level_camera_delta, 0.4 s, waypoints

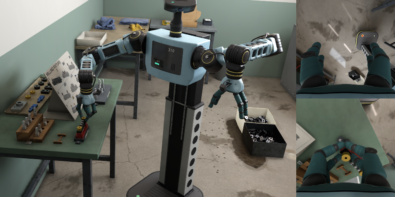R -272 794 1485, 0 100 0, 76 1 -65, 0, tips 19 -9 127, 19 5 126, -19 18 131, -19 -17 130. L 344 549 1147, 0 100 0, -76 0 64, 112, tips 19 66 131, 19 -66 131, -19 -66 131, -19 66 131. Base. Camera 867, 2 41 91, 100 -5 0

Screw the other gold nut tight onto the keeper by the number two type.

R502500497500527500528t500488503i500516505m500505500r500494500 L500500500 B500500500
